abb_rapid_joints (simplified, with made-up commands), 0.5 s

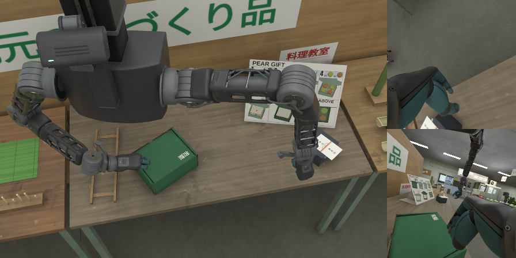R joints -19 37 -52 125 70 -49 -53, 66 51 971, -38 43 -82, 5 89 44, 0, tips 21 44 80, 17 48 125, 6 44 74, -10 40 66. L joints -28 115 -67 104 110 0 12, 32 650 944, -63 -10 -77, -69 -40 61, 16, tips 15 -25 125, 15 -68 125, 7 -44 74, -10 -40 67. Torso joints 534. Base. Camera 854 368 2349, -57 -8 -82, -9 99 -4
T_ROB_R: MoveAbsJ [-19.0,36.5,-51.6,125.1,69.6,-49.2,-53.3], v10, fine, tool0;
T_ROB_R: g_MoveTo 0.0;
T_ROB_R: Set_thumb [21.3,44.5,80.5];
T_ROB_R: Set_index [17.1,48.1,124.6];
T_ROB_R: Set_middle [5.8,43.7,74.3];
T_ROB_R: Set_ring [-10.0,40.1,66.4];
T_ROB_L: MoveAbsJ [-28.1,115.5,-67.0,104.2,110.1,0.4,12.4], v10, fine, tool0;
T_ROB_L: g_MoveTo 15.8;
T_ROB_L: Set_thumb [15.3,-25.3,124.7];
T_ROB_L: Set_index [14.9,-68.3,125.2];
T_ROB_L: Set_middle [6.5,-44.1,74.4];
T_ROB_L: Set_ring [-10.1,-40.4,66.6];
Set_torso [533.6];
Set_base [0.0,0.0,0.0];

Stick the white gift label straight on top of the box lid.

T_ROB_R: MoveAbsJ [-19.0,36.5,-51.6,125.0,69.7,-49.1,-53.4], v10, fine, tool0;
T_ROB_R: Set_thumb [21.6,44.3,79.8];
T_ROB_R: Set_index [16.8,48.4,124.9];
T_ROB_R: Set_middle [5.8,44.0,74.3];
T_ROB_R: Set_ring [-10.1,40.1,66.3];
T_ROB_L: MoveAbsJ [-0.9,105.7,-84.4,86.4,116.3,-19.0,-10.1], v300, fine, tool0;
T_ROB_L: Set_thumb [15.4,-25.1,124.7];
T_ROB_L: Set_index [15.4,-67.6,125.3];
T_ROB_L: Set_middle [6.5,-44.1,74.3];
T_ROB_L: Set_ring [-10.2,-40.4,65.9];
Set_base [0.0,-0.1,0.0];
